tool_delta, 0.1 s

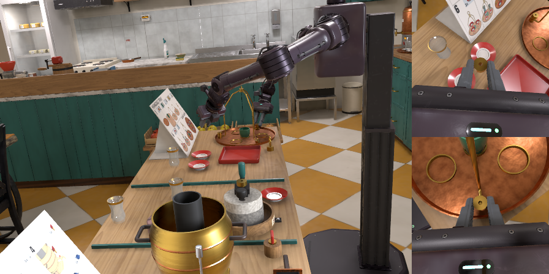R 227 615 2094, -38 79 -48, -78 0 63, 23. L -47 460 1641, -33 71 62, 88 0 47, 22. Base. Camera 651, -3 30 95, 100 10 0

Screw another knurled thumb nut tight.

R500498501480500525492 L500500500500500500491 B500500500
